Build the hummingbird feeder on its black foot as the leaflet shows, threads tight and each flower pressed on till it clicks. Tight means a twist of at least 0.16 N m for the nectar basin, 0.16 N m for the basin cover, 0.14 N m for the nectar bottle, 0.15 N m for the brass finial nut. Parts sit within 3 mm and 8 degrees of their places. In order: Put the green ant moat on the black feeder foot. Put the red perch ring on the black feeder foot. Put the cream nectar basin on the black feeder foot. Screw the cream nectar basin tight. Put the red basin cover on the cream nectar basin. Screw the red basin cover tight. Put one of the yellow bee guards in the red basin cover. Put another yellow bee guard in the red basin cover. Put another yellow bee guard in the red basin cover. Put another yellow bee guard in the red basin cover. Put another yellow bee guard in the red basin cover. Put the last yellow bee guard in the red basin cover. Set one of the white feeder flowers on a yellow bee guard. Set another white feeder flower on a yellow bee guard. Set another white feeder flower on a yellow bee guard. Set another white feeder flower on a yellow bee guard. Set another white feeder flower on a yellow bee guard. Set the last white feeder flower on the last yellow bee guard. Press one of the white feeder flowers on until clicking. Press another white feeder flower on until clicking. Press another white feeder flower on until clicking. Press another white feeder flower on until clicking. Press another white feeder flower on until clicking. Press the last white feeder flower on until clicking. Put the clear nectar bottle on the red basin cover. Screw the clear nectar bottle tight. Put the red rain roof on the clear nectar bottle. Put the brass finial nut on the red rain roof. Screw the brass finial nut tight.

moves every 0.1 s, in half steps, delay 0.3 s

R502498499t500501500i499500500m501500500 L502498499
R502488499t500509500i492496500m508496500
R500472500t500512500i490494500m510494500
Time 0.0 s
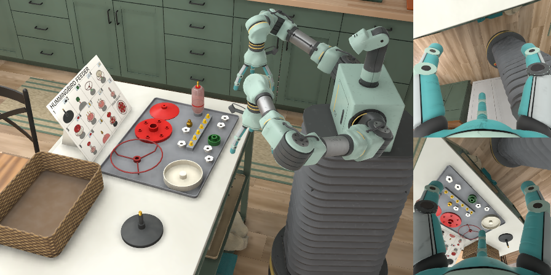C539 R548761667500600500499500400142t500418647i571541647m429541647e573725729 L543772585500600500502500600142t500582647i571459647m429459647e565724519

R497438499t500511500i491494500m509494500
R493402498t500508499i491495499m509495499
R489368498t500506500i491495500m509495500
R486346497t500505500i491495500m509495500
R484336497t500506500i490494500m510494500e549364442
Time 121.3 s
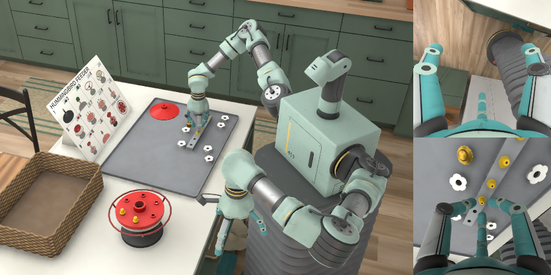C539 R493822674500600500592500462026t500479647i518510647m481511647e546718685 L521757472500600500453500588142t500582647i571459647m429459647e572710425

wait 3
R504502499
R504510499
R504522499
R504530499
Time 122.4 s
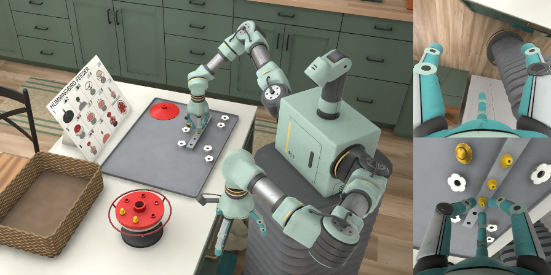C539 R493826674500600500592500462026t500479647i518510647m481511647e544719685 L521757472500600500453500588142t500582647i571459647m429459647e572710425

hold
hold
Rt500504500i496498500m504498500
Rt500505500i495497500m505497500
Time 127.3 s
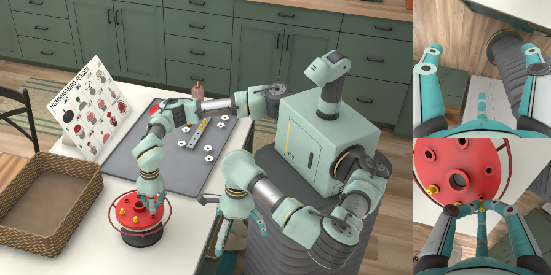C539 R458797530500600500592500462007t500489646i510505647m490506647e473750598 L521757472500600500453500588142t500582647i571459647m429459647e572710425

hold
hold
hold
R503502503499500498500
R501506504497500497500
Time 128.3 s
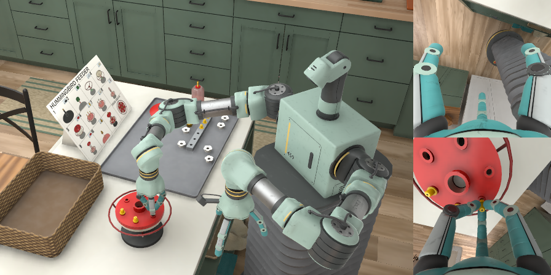C539 R458799531501600499592498462007t500489646i510505647m490506647e474751599 L521757472500600500453500588142t500582647i571459647m429459647e572710425

R503516501
hold
hold
hold
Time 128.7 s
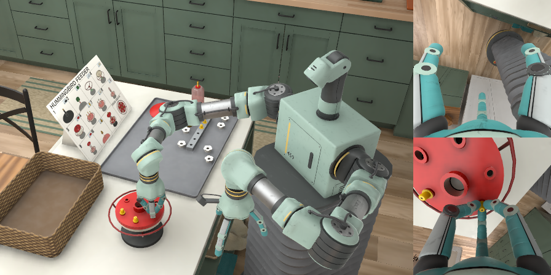C539 R458803530502600499592498462007t500489646i510506647m490506647e474753599 L521758472500600500453500588142t500582647i571459647m429459647e572710425

Rt500506497i492496495m509495495
R503498501t500502499i497499499m503498499
R503496501t500499500i501500500m499500500
R503492501t500498500i502501500m498501500
R501480502t500497500i503502500m497502500
R502462506t500496500i504502500m497502500
R509438531500502500500t500493500i506504500m494504500
R518428562
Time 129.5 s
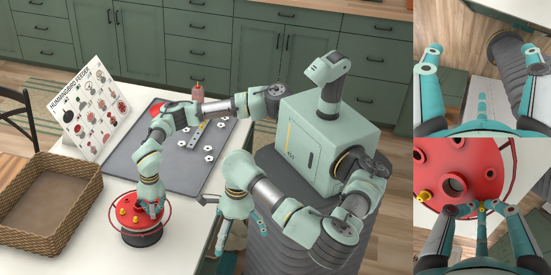C539 R458803530501600499592498462010t500487647i511506647m488506647e474754599 L521758472500600500453500588142t500582647i571459647m429459647e572710425

R527444603500506500500
R535476636500508500500
R540504656502510499500e533518643
R542522663502510499500e547522653
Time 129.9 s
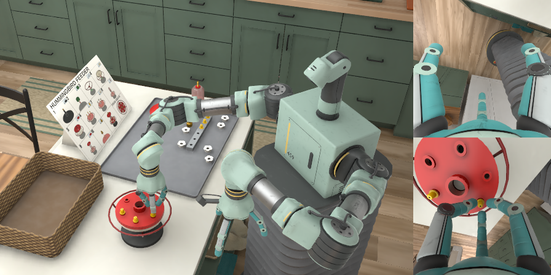C539 R459796534501600499592498461022t500480647i516509647m484509647e474749603 L521758472500600500453500588142t500582647i571459647m429459647e572710425

R544528661502510499500e559520651
R544530661502510499500
R543528659502512499500
R544528661502512499500
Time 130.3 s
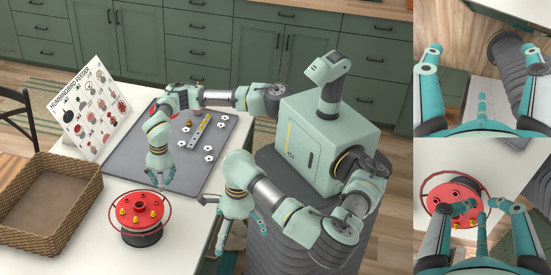C539 R464794557501600499590498457026t500479647i518510647m482510647e478750626 L521757472500600500453500588142t500582647i571459647m429459647e572710425

R544530661502510499500
R544530661502510499500
R541528660500510500500
R541528660500510500500
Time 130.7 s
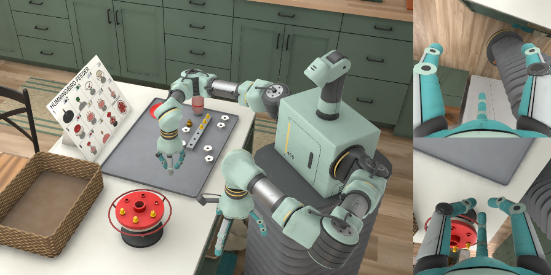C539 R471799584501600499587499451026t500479647i518510647m482510647e491750651 L521757472500600500453500588142t500582647i571459647m429459647e572710425

R543528659501510502500
R543528659503510501500
R543528659503512501500e611406549
R542528661500512500500
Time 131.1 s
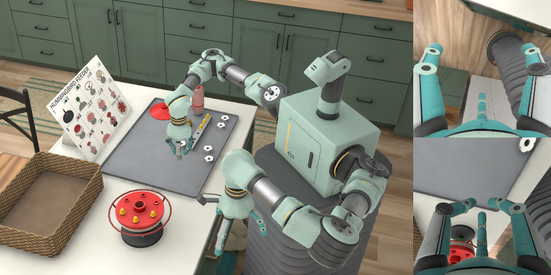C539 R477805611501600499584499446026t500479647i518510647m482510647e512739672 L521757472500600500453500588142t500582647i571459647m429459647e572710425

R542528661500512500500
R542528661501510502500
R544528661501510502500
R543528659501510502500
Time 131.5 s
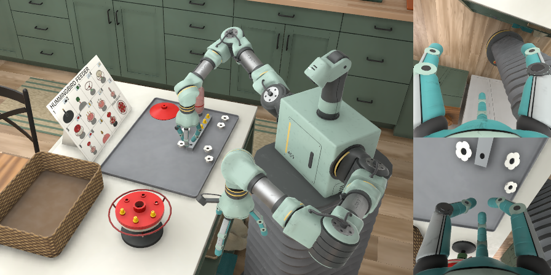C539 R484810637501600500581499441026t500479647i518510647m482510647e531722681 L521757472500600500453500588142t500582647i571459647m429459647e572710425

R541526653503510501500e548488508
R538526639503510501500e537502508
R530528606
R520526567
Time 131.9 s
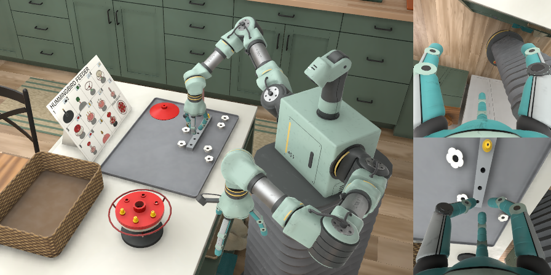C539 R491816663500600499577499436026t500479647i518510647m482510647e544714684 L521757472500600500453500588142t500582647i571459647m429459647e572710425

R510518533
R504508511
hold
hold
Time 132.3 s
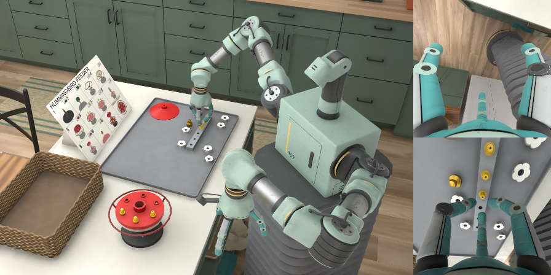C539 R496821683500600500574500433026t500479647i518510647m482510647e549715685 L521757472500600500453500588142t500582647i571459647m429459647e572710425

R504498499500502500500
hold
hold
R503502497
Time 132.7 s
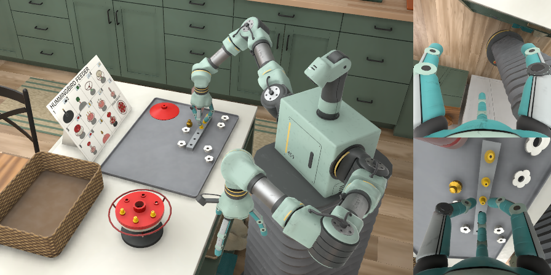C539 R496822684500600500574500433026t500479647i518510647m482510647e548715685 L521758472500600500453500588142t500582647i571459647m429459647e572710425

R502510495
R502522495
R502530495
R503530497
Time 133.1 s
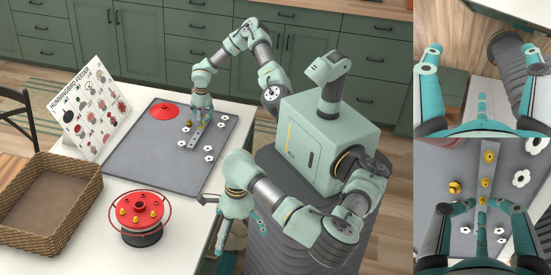C539 R496823684500600500574500432026t500479647i518510647m482510647e548715685 L521757472500600500453500588142t500582647i571459647m429459647e572710425

R504524499
R502512499
hold
hold
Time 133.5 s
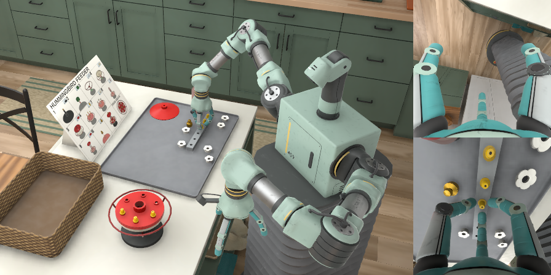C539 R496828684500600500574500432026t500479647i518510647m482510647e546718685 L521757472500600500453500588142t500582647i571459647m429459647e572710425

hold
hold
hold
R503498497
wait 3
Rt500504500i496498500m505497500
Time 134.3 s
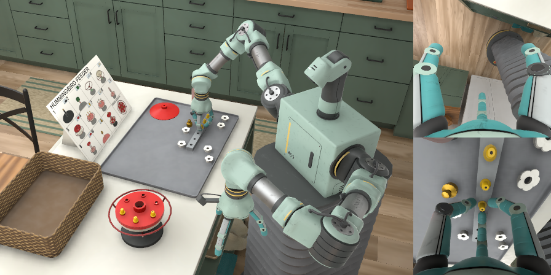C539 R496829684500600500574500432026t500479647i518510647m482510647e545719685 L521757472500600500453500588142t500582647i571459647m429459647e572710425

R502496499t500505500i495497500
Rt500505500m505497500
Rt500505500i495497500m506497500
Rt500505500i495497500m506497500
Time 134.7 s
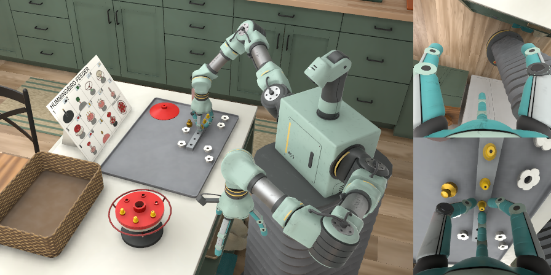C539 R496829683500600500574500432022t500481647i517510647m483509647e545719685 L521757472500600500453500588142t500582647i571459647m429459647e572710425

Rt500505500i495497500m506497500
Ri499499499m506497499
Rt500503498i496497497m504497497
Rt500506497i491495495m508495495
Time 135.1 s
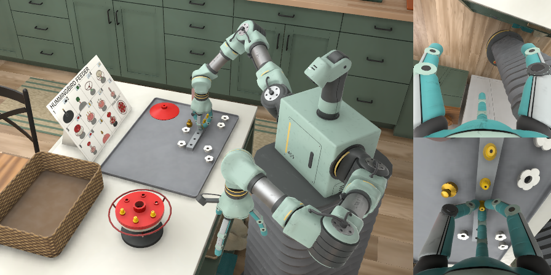C539 R496829683500600500574500432010t500487647i512507647m490506648e545719685 L521757472500600500453500588142t500582647i571459647m429459647e572710425

Rt500508495i488493493m510494493
R502496499t500506497i491495495m508495495
R502484499
R502468495t500506497
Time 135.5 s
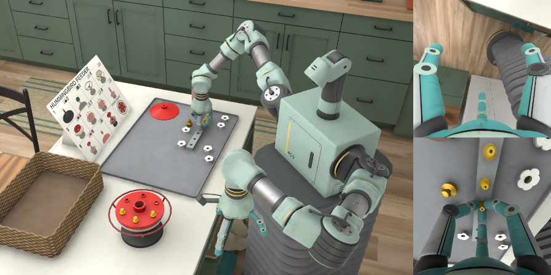C539 R496829683500600500574500432008t500487647i511506647m491505647e545719685 L521757472500600500453500588142t500582647i571459647m429459647e572710425

R503454473t500507497
R498446443
R482446404i491495495m509495495e494486496
R466450376i491494495
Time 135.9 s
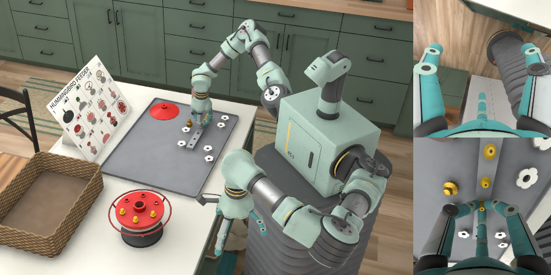C539 R496826683500600500574500432007t500487647i511506647m491505647e546718685 L521757472500600500453500588142t500582647i571459647m429459647e572710425

R449456359
R439462354t500508496
R434464354i490494495
R432464354m510495494
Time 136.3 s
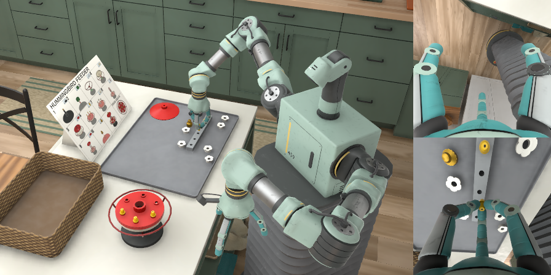C539 R493818668500600500574500432007t500487647i511506647m491505647e546714684 L521757472500600500453500588142t500582647i571459647m429459647e572710425

R432462354
R432462354i490493494m510494494
R432462354t500508496i489493494
R430464355
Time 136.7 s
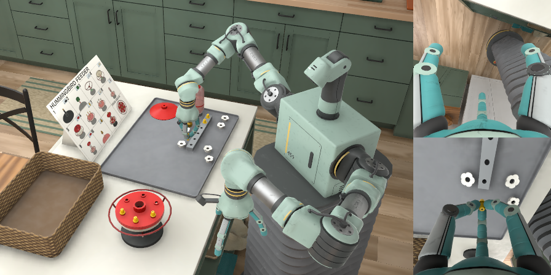C539 R481812644500600500574500432007t500488646i511506647m491505647e534720682 L521758472500600500453500588142t500582647i571459647m429459647e572710425

R430464353t500509496
R432464353m511494494e379592401
R432462353
R432462354
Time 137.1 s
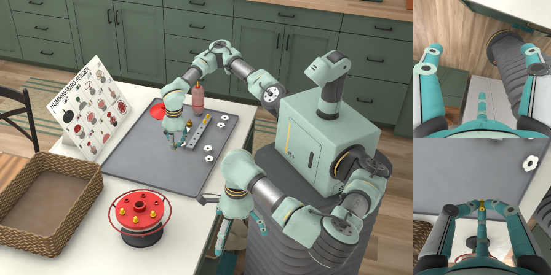C539 R469807620500600500574500432007t500488646i511506647m491505647e516735675 L521757472500600500453500588142t500582647i571459647m429459647e572710425

R432462354
R434462354
R432462354
R432462354
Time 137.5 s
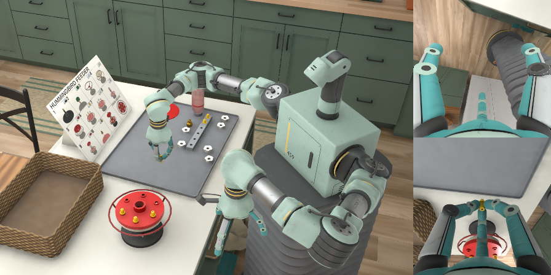C539 R457801596500600500574500432007t500488647i511506647m491505647e497748658 L521757472500600500453500588142t500582647i571459647m429459647e572710425

R432464354
R433466356e443464344
R438480365
R444496382
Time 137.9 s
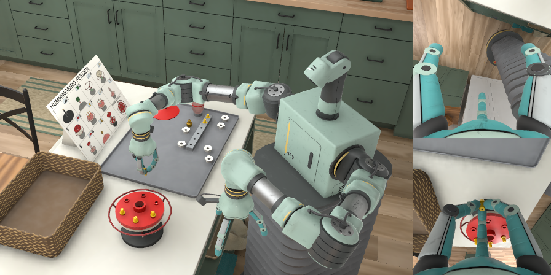C539 R445796573501600500574499432007t500488647i511506647m491505647e482749635 L521757472500600500453500588142t500582647i571459647m429459647e572710425

R464516417
R482530456
R495528487
hold
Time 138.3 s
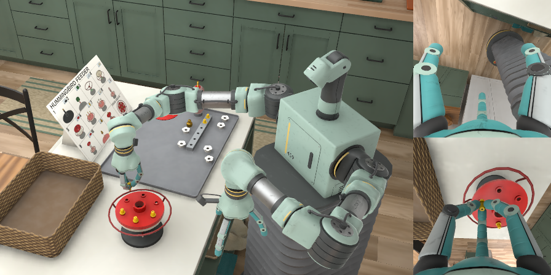C539 R435793551501600500574500432007t500488647i511506647m491505647e474745611 L521758472500600500453500588142t500582647i571459647m429459647e572710425

hold
hold
hold
R504502499
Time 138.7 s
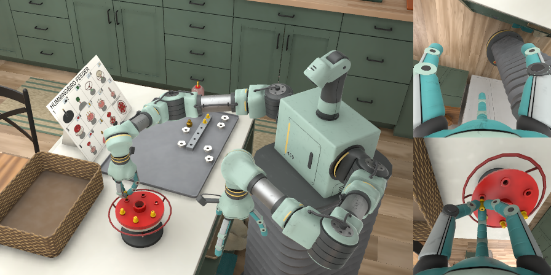C539 R433797547500600500574500432007t500488647i511506647m491505647e473747605 L521757472500600500453500588142t500582647i571459647m429459647e572710425

R504508499
R504514499
R503518501
R503518501
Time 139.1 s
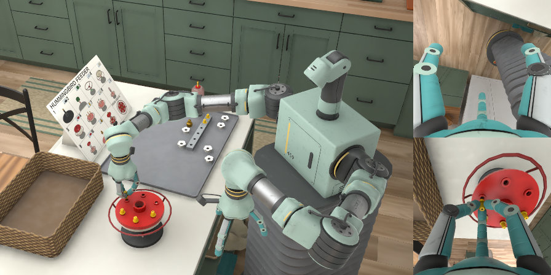C539 R433798547500600500574500432007t500488647i511506647m491505647e473747605 L521757472500600500453500588142t500582647i571459647m429459647e572710425

R503518501
R502516499
R503514501
R503510501
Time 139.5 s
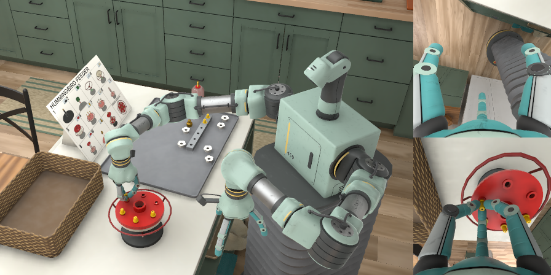C539 R433801547500600500574500432007t500488647i511506647m491505647e474749605 L521757472500600500453500588142t500582647i571459647m429459647e572710425

hold
Rt501509495i489492493m510494494
hold
hold
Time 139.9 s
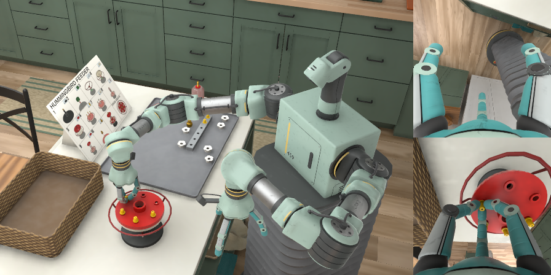C539 R433803547500600500574500432007t500488647i511506647m492505647e474750605 L521757472500600500453500588142t500582647i571459647m429459647e572710425

R503498501t500505498i494496497m505497497
Rt500500501i500500501m500500501
R503496501t500499500i501501500m499501500
R503494501t500497500i502502500m498502500
R503482501t500496499i503502499m497502499
R504464505t500492499i507504499m491505499
R513440523t500494500i506503500m492504500
R525426546m494503500
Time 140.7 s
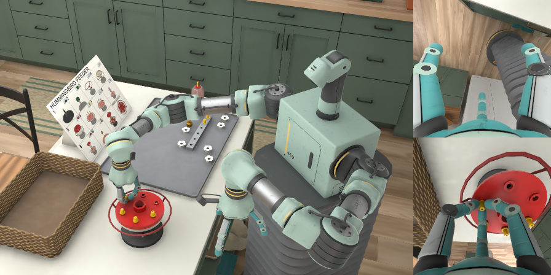C539 R433803547500600500574500432011t500485647i512507647m490506647e474750605 L521758472500600500453500588142t500582647i571459647m429459647e572710425

R541440585
R555470616
R564500636501502497500
R567518644
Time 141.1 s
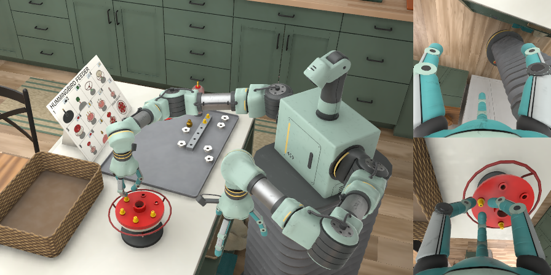C539 R435794551500600500574500432026t500479647i518510647m482510647e474746609 L521758472500600500453500588142t500582647i571459647m429459647e572710425

R567524644
R567528644500502500500
R566526642
R568526641500502500500
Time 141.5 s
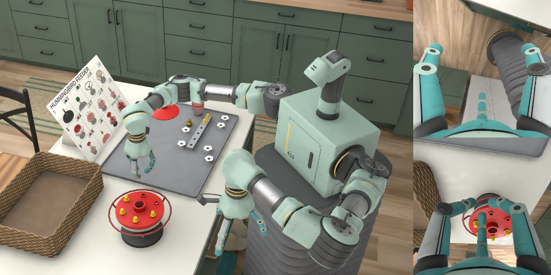C539 R445794573500600500573500432026t500478647i518510647m482510646e479745630 L521757472500600500453500588142t500582647i571459647m429459647e572710425

R568526641
R568528641502502499500
R566528642500502500500
R566526642500504500500
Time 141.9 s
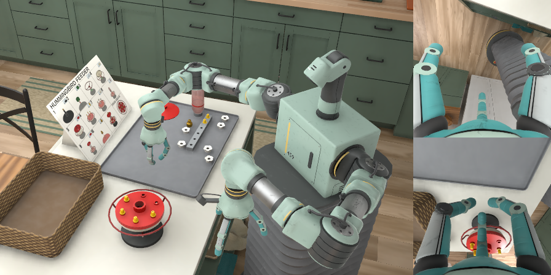C539 R456799597500600500572500431026t500478647i518510647m482511646e492746653 L521757472500600500453500588142t500582647i571459647m429459647e572710425

R566524642
R568524641
R568526641
R568526641500502500500
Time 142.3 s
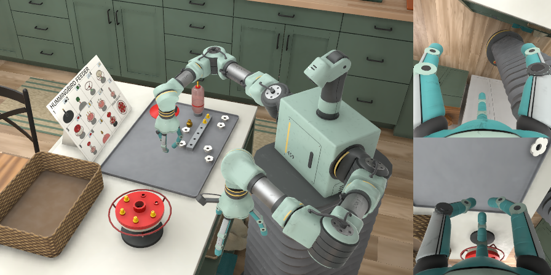C539 R466804620500600500571500430026t500478647i518510647m482511646e510739671 L521757472500600500453500588142t500582647i571459647m429459647e572710425

R566526642
R567526644e589448523
R567526644500502500500e583462519
R567528644
